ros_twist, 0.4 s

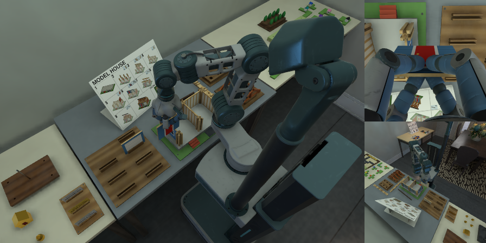R 341 180 1051, 1 1 -100, 70 71 1, 9, tips 0 -14 156, 15 0 156, 0 13 156, -13 0 156. Base. Camera -103 470 1819, 44 -36 -82, -64 -77 0

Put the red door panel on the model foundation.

twist: {linear: {x: -0.029, y: -0.218, z: 0.020}, angular: {x: -0.01, y: 0.01, z: 0.00}}
gripper: {position: 0.000}
thumb: {thumb_x: 0.000, thumb_y: 0.000, thumb_z: 0.000}
index: {index_x: 0.000, index_y: 0.000, index_z: 0.000}
middle: {middle_x: 0.000, middle_y: 0.000, middle_z: 0.000}
ring: {ring_x: 0.000, ring_y: 0.000, ring_z: 0.000}
cmd_vel: {linear: {x: 0.000, y: 0.000}, angular: {z: 0.000}}
